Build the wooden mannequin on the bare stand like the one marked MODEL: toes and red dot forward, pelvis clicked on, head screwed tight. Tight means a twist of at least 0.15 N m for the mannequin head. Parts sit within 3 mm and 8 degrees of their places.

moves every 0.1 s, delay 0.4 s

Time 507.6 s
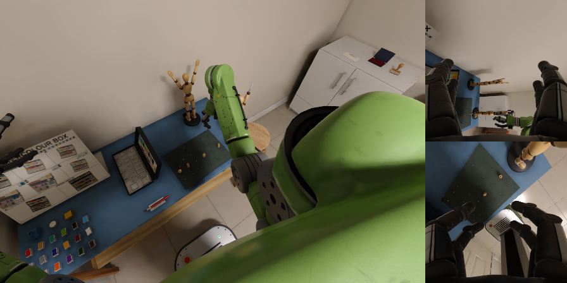C557 R501652368498600507599503489053t518461647i518530647m482529647r482472647e526611293 L362598316505519598531406517126t519574647i518426646m482426647r482574647e427605225 E467557

R466552478504487501500t500501500i500499500m500498500r500501500
R468555481502487501500t500501500i500499500m500499500r500501500
R471555484501487501500t500507499i500495499m500495499r500504499
R476554488500488501500t500501500i500501500m500501500r500499500
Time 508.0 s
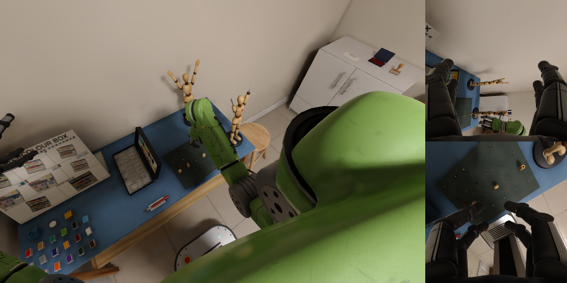C557 R485671356499599514600500508029t518476647i518520647m482521647r482480647e526623282 L362598317505519598531406517126t519574647i518426646m482426647r482574647e427605226 E467557

R483547492500490501500t500502500m500501500
R491535496500493501500i500503501
R496521499
R500509500
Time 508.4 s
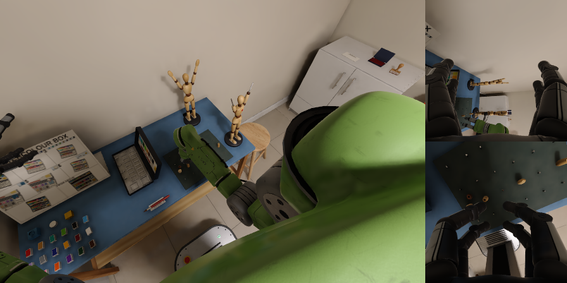C557 R472694348496599517597499526023t518479647i518518646m482518646r482482646e525630280 L362598317505519598531406517126t519574647i518426646m482426647r482574647e427605226 E467557

R501502500
hold
hold
hold
